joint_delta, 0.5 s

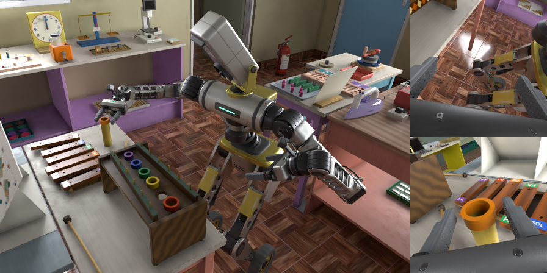R joints 128 135 -119 106 -42 54 -74, 336 -481 889, 87 46 -17, 46 -89 0, 65. L joints -9 57 41 131 -47 97 -42, 245 239 959, -1 -85 -52, -100 -1 3, 110. Torso joints 275. Base. Camera 1016 625 1599, -66 -53 -53, -64 77 4

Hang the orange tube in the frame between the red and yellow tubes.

R410451566525449487584500 B500500500
